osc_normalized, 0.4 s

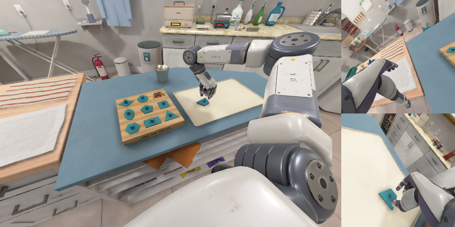R 437 -475 1001, 0 0 -100, -93 -37 0, 15, tips 15 26 125, 15 68 125, 7 43 74, -10 40 66, -21 39 60. L 523 219 1253, 0 0 -100, -100 0 0, 96, tips 15 12 123, 21 -106 124, 4 -106 125, -13 -107 122, -28 -104 102. Base. Camera 117 -43 1392, 58 -37 -73, -53 -84 0

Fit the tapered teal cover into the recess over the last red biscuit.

[-0.001, -0.001, -0.139, 0.000, 0.000, 0.000, 0.87, -0.001, 0.041, 0.000, 0.002, -0.028, 0.000, 0.000, 0.000, 0.000, 0.000, 0.000, 0.000, 0.000, 0.000, 0.000, 0.000, 0.000, 0.000, 0.000, 0.000, 0.000, -1.00, 0.000, 0.000, 0.000, 0.000, 0.000, 0.000, 0.000, 0.000, 0.000, 0.000, 0.000, 0.000, 0.000, 0.000, 0.000, 0.000, 0.000, 0.000]
